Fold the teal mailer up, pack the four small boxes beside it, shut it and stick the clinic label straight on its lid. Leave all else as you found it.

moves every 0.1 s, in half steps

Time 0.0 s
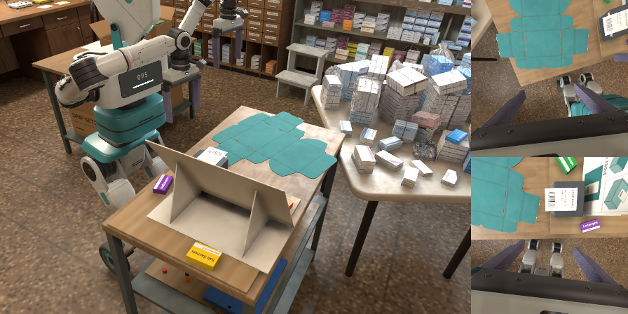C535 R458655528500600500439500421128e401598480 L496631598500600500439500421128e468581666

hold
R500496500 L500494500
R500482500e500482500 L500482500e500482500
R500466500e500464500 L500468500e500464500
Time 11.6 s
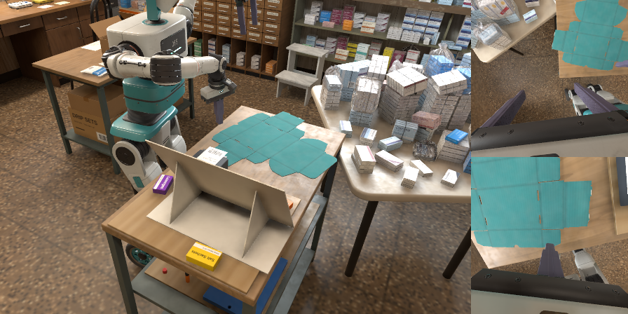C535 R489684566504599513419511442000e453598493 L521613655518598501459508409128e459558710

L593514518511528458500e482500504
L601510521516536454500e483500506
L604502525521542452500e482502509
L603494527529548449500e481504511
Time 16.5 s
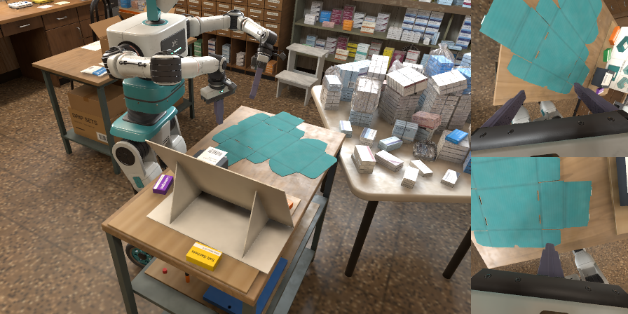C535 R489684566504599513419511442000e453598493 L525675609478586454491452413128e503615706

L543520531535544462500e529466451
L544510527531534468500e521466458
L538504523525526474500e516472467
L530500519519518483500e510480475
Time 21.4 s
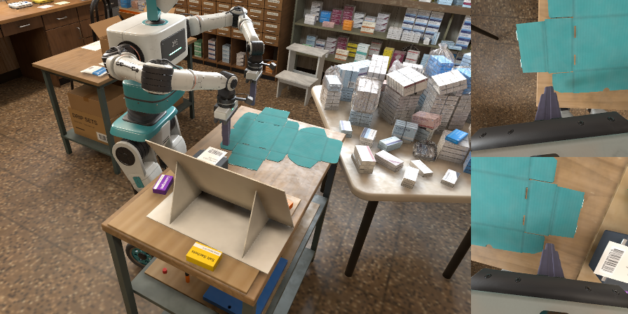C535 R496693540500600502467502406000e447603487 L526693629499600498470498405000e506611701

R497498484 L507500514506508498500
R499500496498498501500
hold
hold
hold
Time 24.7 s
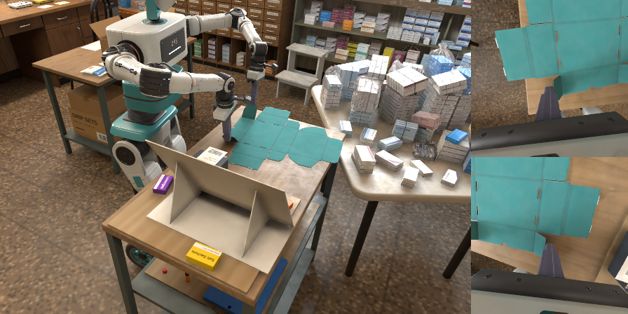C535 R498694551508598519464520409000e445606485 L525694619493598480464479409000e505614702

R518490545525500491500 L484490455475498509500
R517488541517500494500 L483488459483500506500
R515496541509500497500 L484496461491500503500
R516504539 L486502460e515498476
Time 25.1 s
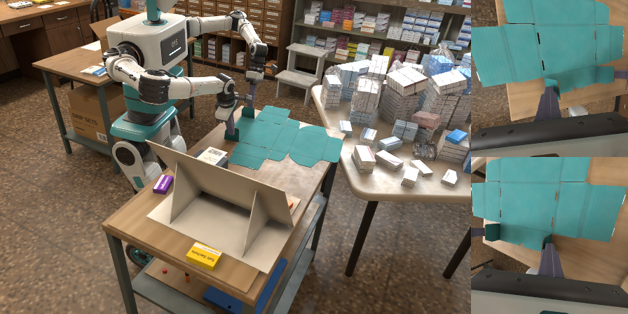C535 R502692561512594531466534412000e446609485 L521692610488594468466466412000e506617702

R516512539 L486510460e517496471
R513518538 L487518462
R511528530 L489528470
R507534521 L492534477
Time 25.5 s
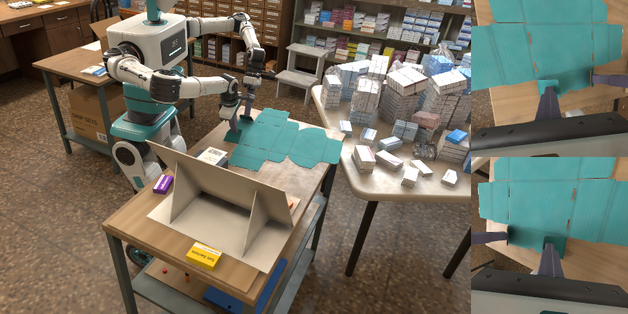C535 R505696568512594532466534412000e452612490 L518696602488594468466466412000e509617695

R504532511 L494532489
R504526505 L497526497
R501514502 L499516498
R500508500
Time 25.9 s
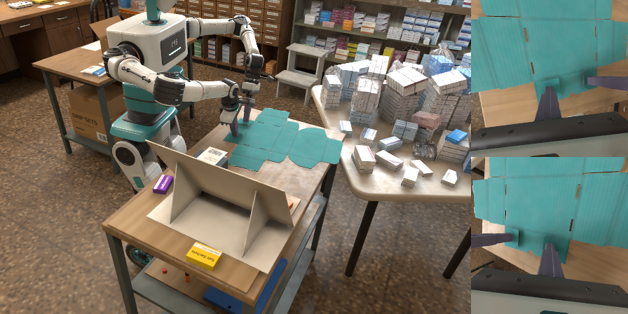C535 R506701570513594532466534413000e454614492 L517701600488594468466465412000e510620693

hold
hold
R498486494 L503482508
R494464483e485472488 L506462517
R487450456496498501500e470464477 L513450531504500499500
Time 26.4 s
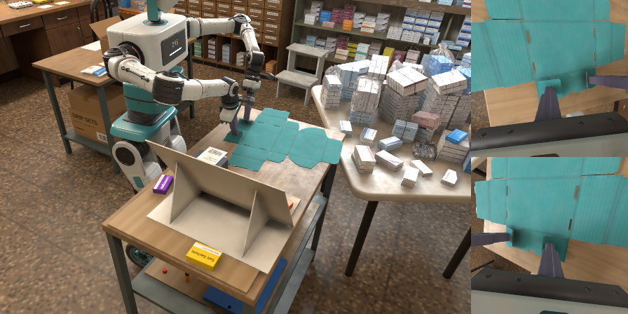C535 R505697568512594532466534412000e453611490 L518697602488594468466465412000e509618695

R483452428492498503500 L525452546508498497500
R496474410487500505500 L548472557513500495500
R513498400483500506500 L573498563519500493500
R546510401480500509500 L601512545519500493500
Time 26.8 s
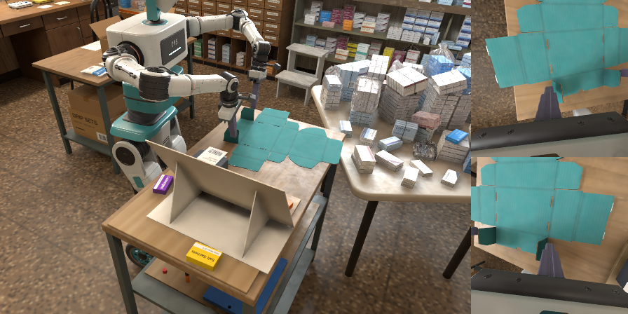C535 R504691550510597523466525410000e445607484 L528691614491597477466475409000e507614699

R574516408480500509500 L617516520521500493500e529490439
R595520420479500507500 L625520498521500493500
R604520429481500507500 L626518485518500491500
R599518439482500504500e566516568 L614518481516500492500
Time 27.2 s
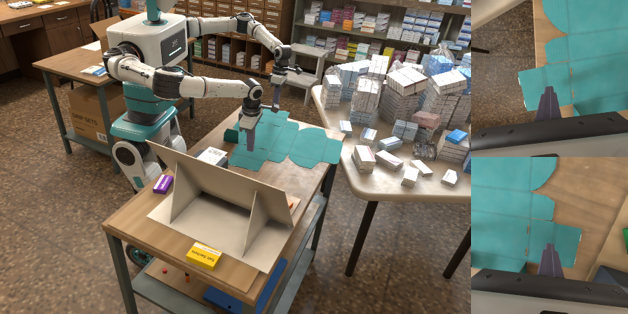C535 R523695531503600510464510407000e456610493 L555695615496599491465490407000e514614682

R591516446484500503500e562520573 L605518480514500493500
R573522459488500502500e554528570 L583526481513500493500
R548538479492500501500e536530553 L550538485508500493500
R527538497493500498500 L521538486
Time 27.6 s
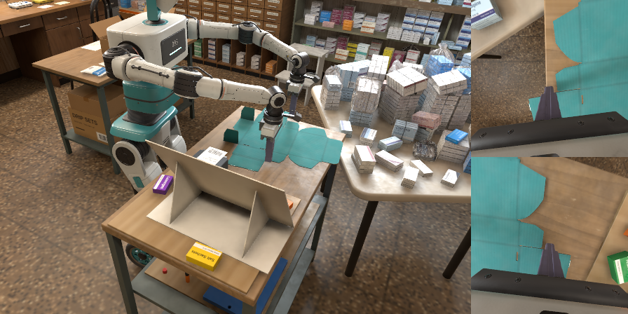C535 R539702522499600501464501407000e468617509 L573702612499600500465499406000e517620659

R517522513 L504522482
R512508521 L496508478
R507504519 L495502479
R505500513 L495500487
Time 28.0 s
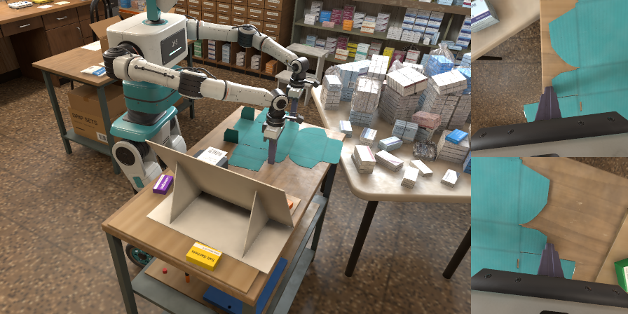C535 R541703525500600499464499407000e469618512 L572703609500600500465500406000e517621657

R505496513 L495496487
R505488513 L495488485
R505476515 L494476483
R507468519 L493470479
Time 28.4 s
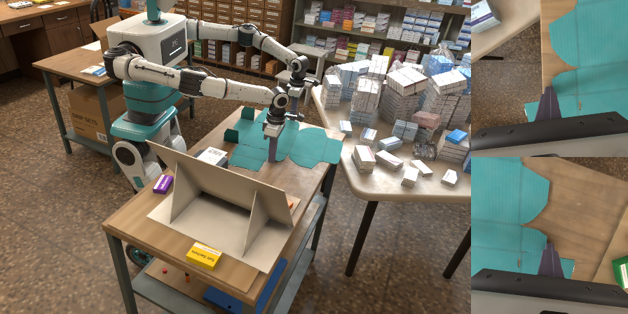C535 R541701525499600498464498407000e469616512 L572701608501600501465501406000e517619657

R507466525 L492466477
R503476514 L493476487
R494494489 L503494509
R490514472 L509516526
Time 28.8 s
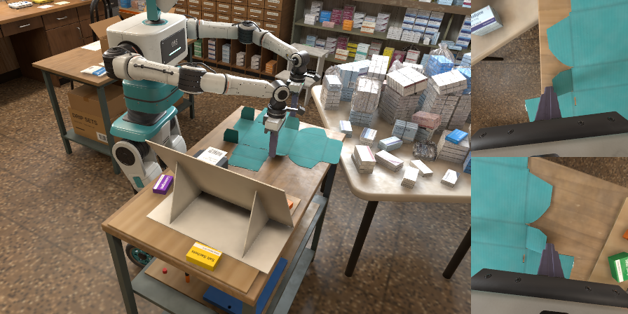C535 R541696525500600499465499407000e469614511 L572696608501600500465500407000e517617658

R490528472 L510530528
R496532489 L505532513
R502526506 L499526496
R506514517 L494514483
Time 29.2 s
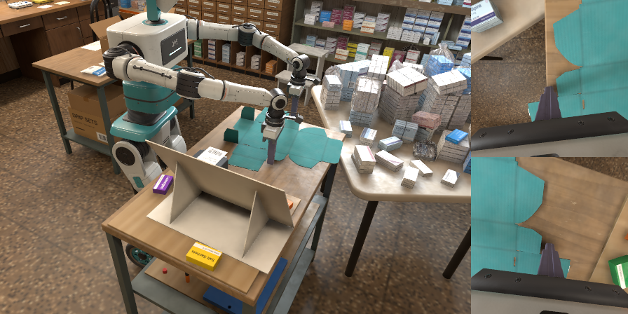C535 R540702523500600500464500407000e468617509 L573702611500600499465499406000e517620659

R507502521 L493500479
R507488519504500499500 L493488481498500501500
R506474517509500497500 L494474483492500503500
R509466526517500494500 L491466474483500506500
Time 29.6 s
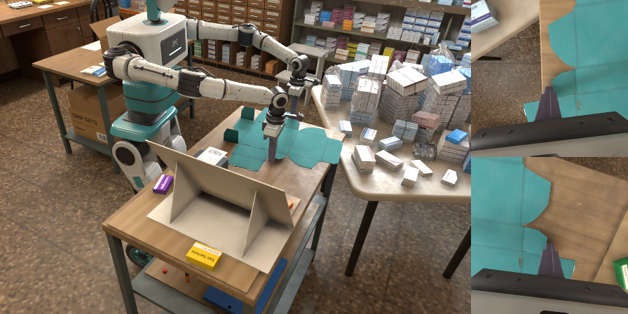C535 R541700525501600502464502407000e468616510 L572700608500600498465498406000e517619658

R513466536526500491500 L487466464474500509500
R517472547532498489500 L481472454469502513500
R520482557534498488500 L478482444467502514500
R519492555528500490500 L481492445472500510500
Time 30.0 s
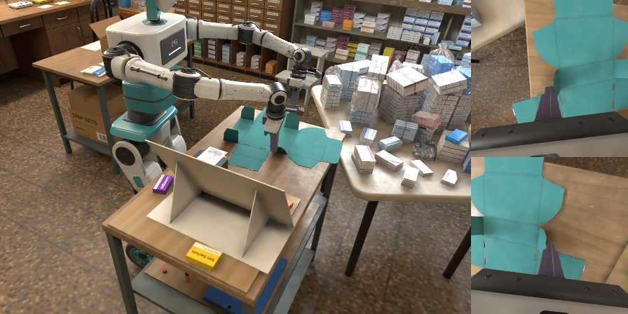C535 R544693534508597522466524409000e465617506 L569693600491597478465476409000e517620662

R517490541520502491500 L485490459479498507500
R515490541513500493500 L483492459487500505500
R517496541 L483498459
R517506541 L486506460
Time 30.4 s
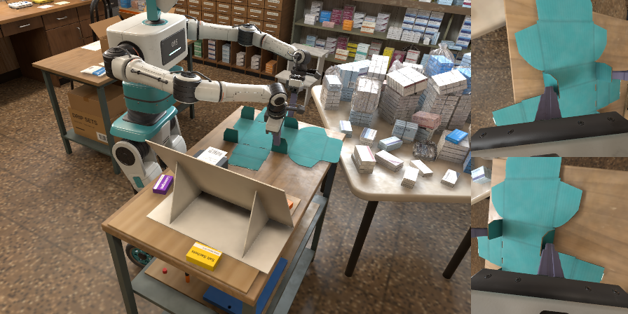C535 R548692544512594532467534412000e467619508 L565692590488594468467466412000e517621660

R514516540 L486514460
R512524534 L487524464
R509532526 L491532474
R508534516 L494534483
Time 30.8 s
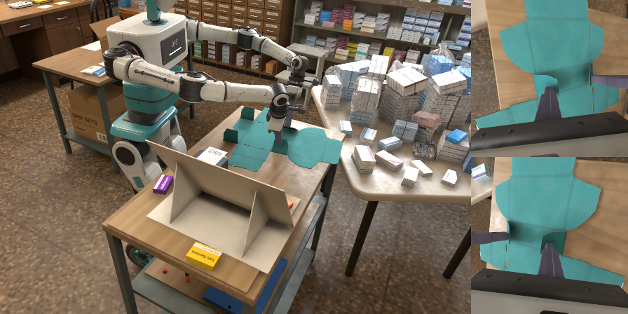C535 R550698551512594532467534412000e470623514 L563698583488594468467466412000e516625655

R505530507 L497530492
R503520501 L499520498
hold
R499506498 L501506502
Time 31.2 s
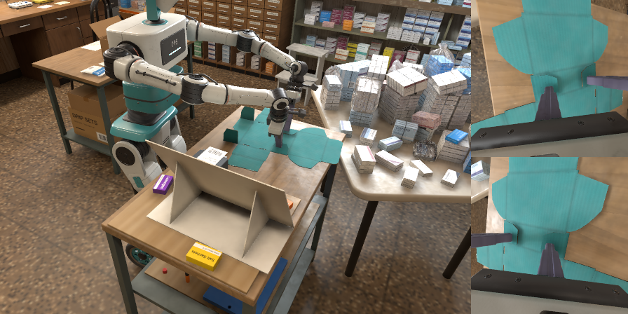C535 R551701552513594532467535412000e470624515 L562701582488594468467465412000e516626654

hold
hold
R497484492 L503484508
R493462481 L507462519
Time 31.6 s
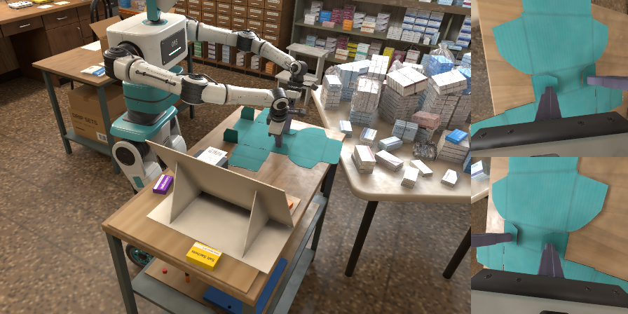C535 R551700551512594532467534412000e470623514 L562700582488594468467466412000e516625655

R486448460496500501500 L516448539504500499500
R477452442492500503500e482458462 L518452557508500497500
R462474429487500505500 L517474577513500495500e503468544
R446496426484500508540 L509496592517500494540
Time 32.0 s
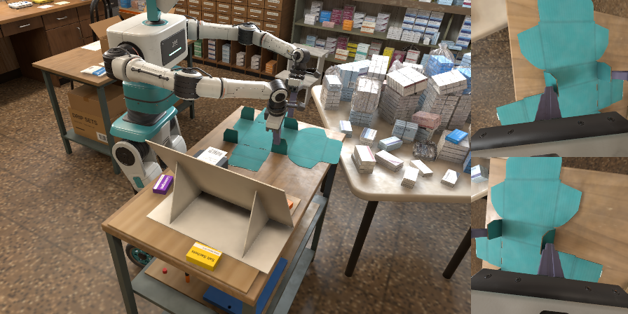C535 R544691537510596525466527410000e463614502 L566691597491596475466473410000e517618666

R423508432478500510540 L487508602523500492540
R404512445474500511540 L465512604526500491540
R399514460474500511540 L449514596525500491540
R406512470478500510540 L447512583523500494540
